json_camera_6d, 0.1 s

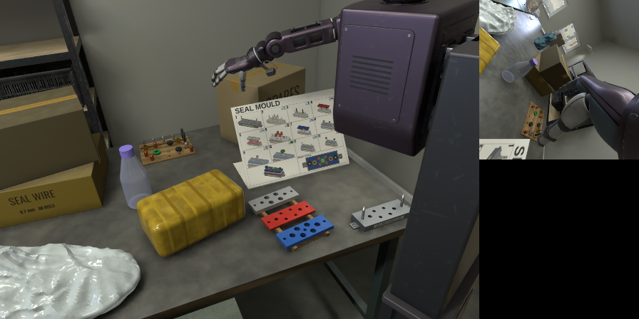R -35 -243 1127, -30 62 73, -95 -13 -28, 81, tips 13 -10 103, 18 89 104, 3 90 105, -11 90 102, -24 88 86. Base. Camera 741, -7 -85 -52
{"arm": {"position": [-0.035, -0.243, 1.127], "rotation": [0.083, 0.778, -0.623, -0.950, -0.126, -0.284], "gripper": 0.081, "thumb": [0.013, -0.010, 0.103], "index": [0.018, 0.089, 0.104], "middle": [0.003, 0.090, 0.105], "ring": [-0.011, 0.090, 0.102], "little": [-0.024, 0.088, 0.086]}, "base": [0.000, 0.000, 0.000]}

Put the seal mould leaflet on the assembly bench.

{"arm": {"position": [0.029, -0.256, 1.182], "rotation": [-0.227, 0.625, -0.747, -0.973, -0.120, 0.195], "gripper": 0.081, "thumb": [0.013, -0.010, 0.103], "index": [0.018, 0.089, 0.104], "middle": [0.003, 0.090, 0.105], "ring": [-0.011, 0.090, 0.102], "little": [-0.024, 0.088, 0.086]}, "base": [0.000, 0.000, 0.000]}
